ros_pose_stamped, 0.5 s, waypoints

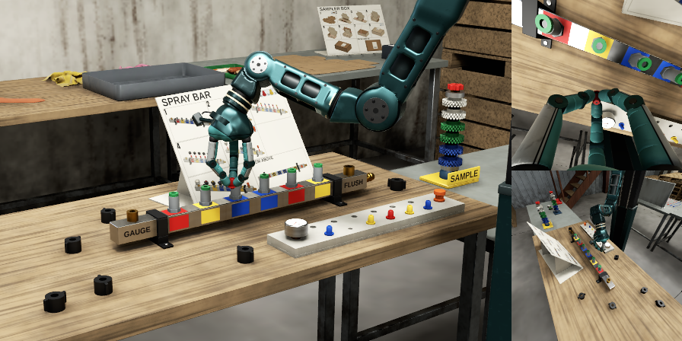R 495 181 135, -1 0 -100, -46 -89 1, 8, tips 0 -12 152, 10 6 152, -11 7 152. Base. Camera -575 1468 647, 59 -76 -28, -79 -62 0
pose: {position: {x: 0.4947, y: 0.1811, z: 0.1348}, orientation: {x: 0.971, y: -0.238, z: -0.004, w: 0.002}}
gripper: {position: 0.0081}
thumb: {thumb_x: 0.0000, thumb_y: -0.0120, thumb_z: 0.1523}
index: {index_x: 0.0104, index_y: 0.0060, index_z: 0.1523}
middle: {middle_x: -0.0114, middle_y: 0.0066, middle_z: 0.1520}
base: {forward: 0.0000, left: 0.0000, turn_left: 0.000}

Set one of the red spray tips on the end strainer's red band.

pose: {position: {x: 0.5829, y: 0.2496, z: 0.1439}, orientation: {x: 0.948, y: -0.317, z: 0.001, w: 0.000}}
gripper: {position: 0.0000}
thumb: {thumb_x: 0.0000, thumb_y: -0.0043, thumb_z: 0.1488}
index: {index_x: -0.0005, index_y: 0.0000, index_z: 0.1463}
middle: {middle_x: -0.0014, middle_y: 0.0006, middle_z: 0.1468}
